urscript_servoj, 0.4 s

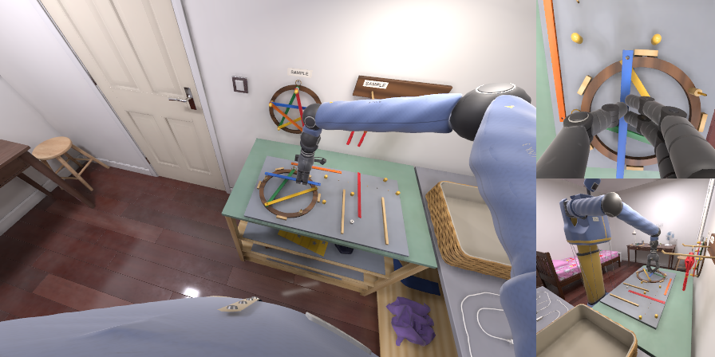R joints 87 14 -112 86 -67 -3 -17, 779 22 102, 2 -1 -100, -100 0 -2, 0, tips 0 -9 176, 15 8 178, -15 8 178. Torso joints 877. Base. Camera 133 17 886, 60 17 -78, 27 -96 0
servoj([1.5107, 0.2446, -1.9623, 1.5035, -1.1657, -0.0590, -0.3027])
rq_move(255)
set_thumb([0.000, -0.009, 0.176])
set_index([0.015, 0.008, 0.178])
set_middle([-0.015, 0.008, 0.178])
set_torso([0.877])
set_base([0.000, 0.000, 0.0000])

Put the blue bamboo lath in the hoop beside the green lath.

servoj([1.4957, 0.2263, -1.9626, 1.4674, -1.1623, -0.0386, -0.3266])
set_thumb([0.000, 0.022, 0.156])
set_index([0.015, -0.017, 0.164])
set_middle([-0.015, -0.018, 0.164])
set_base([0.000, 0.000, -0.0006])
